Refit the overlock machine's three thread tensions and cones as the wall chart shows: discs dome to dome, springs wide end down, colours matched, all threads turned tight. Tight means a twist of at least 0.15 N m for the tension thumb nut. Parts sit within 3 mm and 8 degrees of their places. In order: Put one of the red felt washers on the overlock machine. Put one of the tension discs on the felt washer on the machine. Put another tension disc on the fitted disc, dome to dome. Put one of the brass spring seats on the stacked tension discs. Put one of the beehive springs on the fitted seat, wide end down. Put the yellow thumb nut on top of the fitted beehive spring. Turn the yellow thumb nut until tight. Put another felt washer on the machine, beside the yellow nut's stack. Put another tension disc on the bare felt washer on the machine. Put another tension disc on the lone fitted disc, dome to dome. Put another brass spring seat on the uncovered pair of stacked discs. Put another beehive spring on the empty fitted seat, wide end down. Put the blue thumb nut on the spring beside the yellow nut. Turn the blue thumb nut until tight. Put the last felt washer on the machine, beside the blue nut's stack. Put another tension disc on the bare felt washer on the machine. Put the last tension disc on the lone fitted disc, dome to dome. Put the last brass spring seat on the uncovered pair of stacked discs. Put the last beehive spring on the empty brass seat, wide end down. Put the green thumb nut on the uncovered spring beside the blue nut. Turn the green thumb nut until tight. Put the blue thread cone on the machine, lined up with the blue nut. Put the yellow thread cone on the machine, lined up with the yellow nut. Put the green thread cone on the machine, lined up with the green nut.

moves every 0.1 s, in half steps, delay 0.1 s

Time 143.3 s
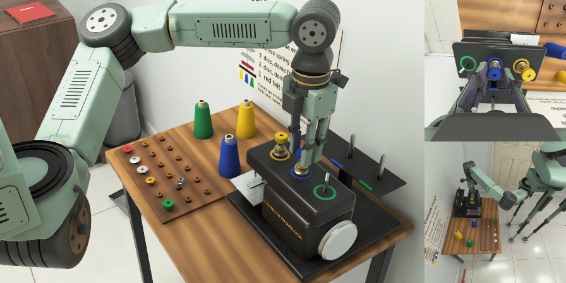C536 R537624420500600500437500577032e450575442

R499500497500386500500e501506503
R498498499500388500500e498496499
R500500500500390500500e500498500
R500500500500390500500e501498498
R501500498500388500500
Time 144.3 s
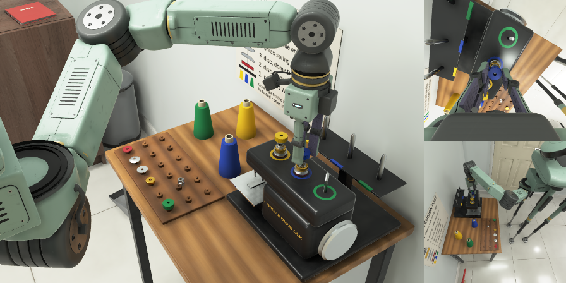C536 R536624420500600500444500417026e449572442

hold
R498498499500546500500
R498498499500594500500
R498498499500614500500
R498498499500614500500
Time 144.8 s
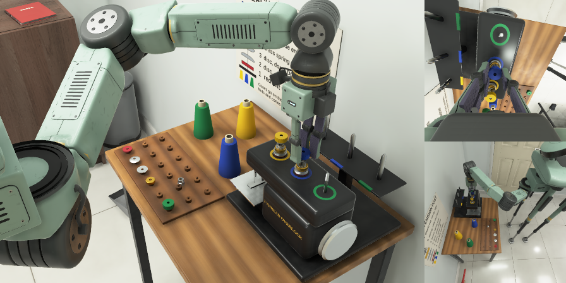C536 R536624420500600500417500444024e450575443

R498498499500616500500e513542512
R498498499500616500500
R498498499500616500500e507518504
R498498499502614501500e500500500
R496498499502614501500e502502501
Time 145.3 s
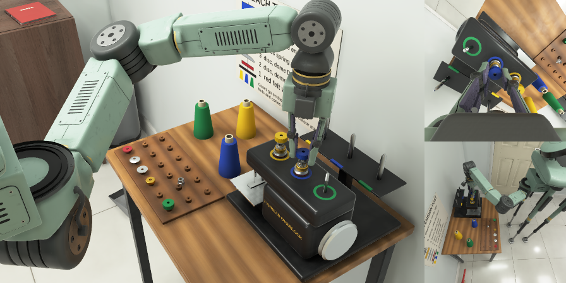C536 R537624420500600500410500543024e452584445

R496498499499614502500e498496499
R498498499499614502500
R498498499499616502500e500500500
R498498499500614500500e498496499
R498500499502614501500
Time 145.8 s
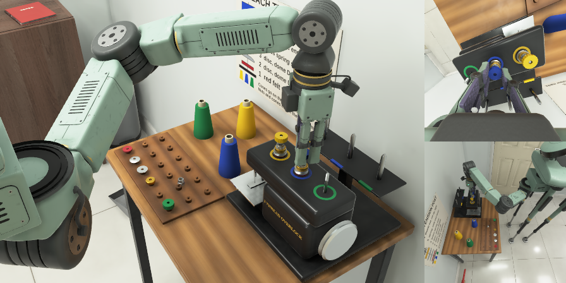C536 R537624420500600500491500600024e453584445

R498498499502616501500e498498499
R498498499502614501500
R498498499500616500500e499494497
R498500499499614502500e499492497
R498500499502612501500
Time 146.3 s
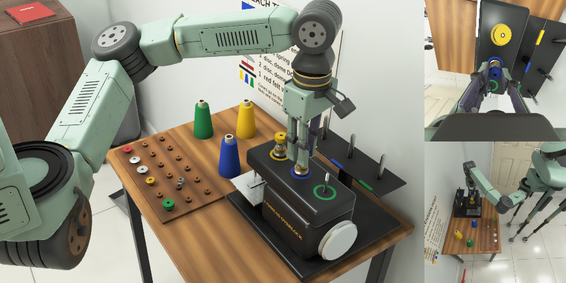C536 R537624419500600500582500558024e453584445

R498500499502616501500e500498500
R498500499500616500500
R498500499500614500500e496494499
R498498499500614500500e499492497
R498500499500614500500
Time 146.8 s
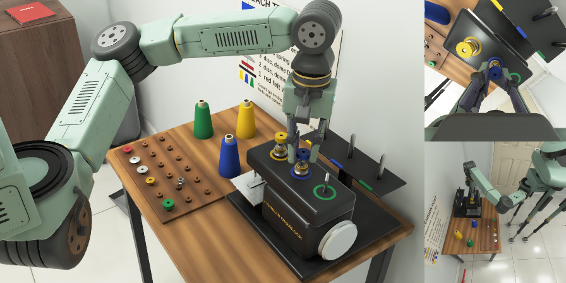C536 R537624419500600500595500468024e453584445

R498500499500612500500e500498500
R498500499500610500500
R498500499500612500500e503514503
R498498499500608500510
R498498499500572500508
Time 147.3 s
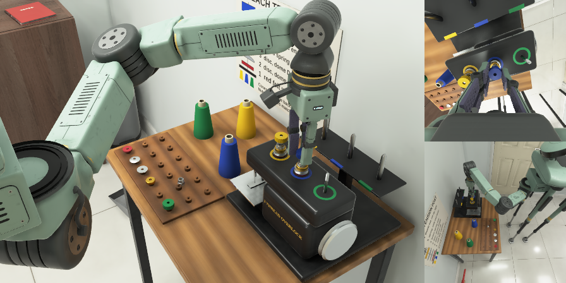C536 R536624419500600500521500402024e453585446

R500500500500524500500
R500500500500462500500
R501500498500414500500
R501500498500394500500
R502500501500388500500
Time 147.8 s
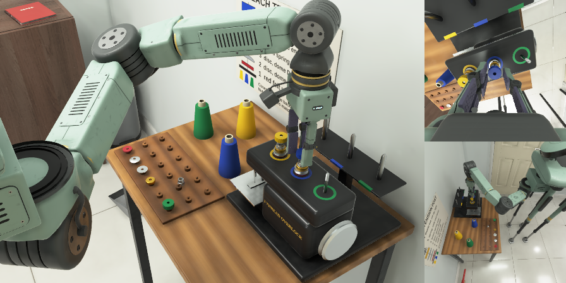C536 R536624419500600500530500405032e453585446

R502500501500388500500
R502500501500388500500
R502500501500388500500e490460486
R499500502500388500500e492476491
R499498502500388500500e494492498
